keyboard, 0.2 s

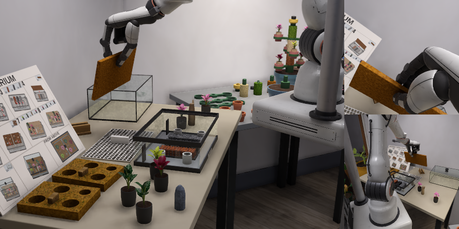R -179 253 1391, -26 96 11, -91 -28 32, 6, tips 20 52 176, 33 79 178, 9 80 177, -14 60 80, -31 59 72. Base. Camera 526, 0 30 95, 100 0 0

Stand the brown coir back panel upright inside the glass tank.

> d35 f2 s26 k1 q1 l4 x6
